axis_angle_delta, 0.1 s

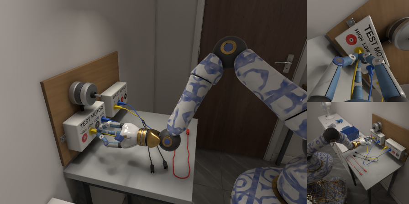R 675 172 113, 93 35 -9, 35 -80 49, 1, tips 0 -6 147, 6 5 147, -11 6 147. Camera 206 516 505, 52 -74 -43, -81 -58 2

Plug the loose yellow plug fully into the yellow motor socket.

position: 0.0 0.0 0.0; rotation: -0.11 0.36 0.93 0.2; gripper: 0.8; thumb: 0.0 1.5 -0.9; index: -1.7 -1.1 -1.3; middle: 2.0 -1.1 -1.3
